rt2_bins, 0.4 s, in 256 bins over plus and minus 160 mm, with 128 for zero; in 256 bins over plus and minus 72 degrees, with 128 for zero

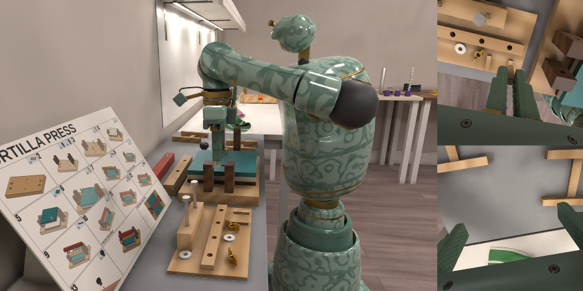R 393 -279 181, 1 0 -100, 99 -14 1, 110. L 427 419 165, 0 1 -100, -16 -99 -1, 9. Base. Camera 445 1117 397, -3 -96 -29, -100 3 -1

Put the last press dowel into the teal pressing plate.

0 128 128 128 128 128 128 1 117 41 124 128 128 128 255 128 128 128
